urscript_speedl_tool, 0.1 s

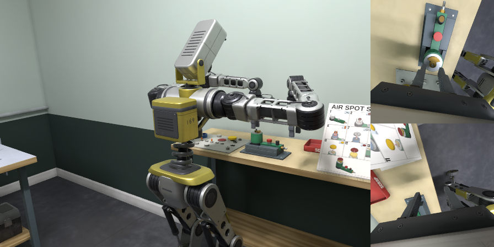R 444 377 1289, 0 100 0, -65 0 -76, 58. L 331 403 1540, 0 100 0, -65 0 -76, 30. Base. Camera 536, -1 23 97, 100 6 0

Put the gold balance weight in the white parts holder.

speedl(in_tool([0.000, 0.000, 0.000, 0.00, 0.00, 0.00]), a=5) # right
rq_move(121) # right
speedl(in_tool([0.000, -0.001, 0.049, 0.00, -0.01, -0.08]), a=5) # left
rq_move(184) # left
set_base([0.000, 0.000, 0.00])
